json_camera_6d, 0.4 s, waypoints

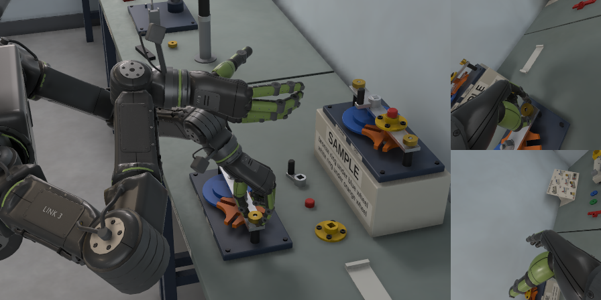R 72 -126 1195, 75 -40 53, 65 57 -50, 96, tips 15 -12 123, 21 106 124, 4 106 125, -13 107 122, -28 104 102. L 59 135 1527, 1 84 54, -97 -13 22, 10, tips 6 -29 125, 23 -64 125, 6 -44 70, -10 -42 62, -22 -41 56. Base. Camera 1027, -1 -84 -54
{"right": {"position": [0.072, -0.126, 1.195], "rotation": [0.103, -0.720, -0.686, 0.652, 0.569, -0.500], "gripper": 0.096, "thumb": [0.015, -0.012, 0.123], "index": [0.021, 0.106, 0.124], "middle": [0.004, 0.106, 0.125], "ring": [-0.013, 0.107, 0.122], "little": [-0.028, 0.104, 0.102]}, "left": {"position": [0.059, 0.135, 1.527], "rotation": [-0.254, 0.526, -0.812, -0.967, -0.127, 0.220], "gripper": 0.010, "thumb": [0.006, -0.029, 0.125], "index": [0.023, -0.064, 0.125], "middle": [0.006, -0.044, 0.070], "ring": [-0.010, -0.042, 0.062], "little": [-0.022, -0.041, 0.056]}, "base": [0.000, 0.000, 0.000]}

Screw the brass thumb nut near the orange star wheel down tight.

{"right": {"position": [0.072, -0.126, 1.195], "rotation": [0.102, -0.721, -0.685, 0.652, 0.568, -0.501], "gripper": 0.096, "thumb": [0.015, -0.012, 0.123], "index": [0.021, 0.106, 0.124], "middle": [0.004, 0.106, 0.125], "ring": [-0.013, 0.107, 0.122], "little": [-0.028, 0.104, 0.102]}, "left": {"position": [0.060, 0.135, 1.527], "rotation": [-0.255, 0.525, -0.812, -0.967, -0.127, 0.221], "gripper": 0.000, "thumb": [-0.002, -0.035, 0.124], "index": [0.031, -0.060, 0.125], "middle": [0.006, -0.044, 0.070], "ring": [-0.010, -0.042, 0.061], "little": [-0.022, -0.041, 0.056]}, "base": [0.000, 0.000, 0.000]}
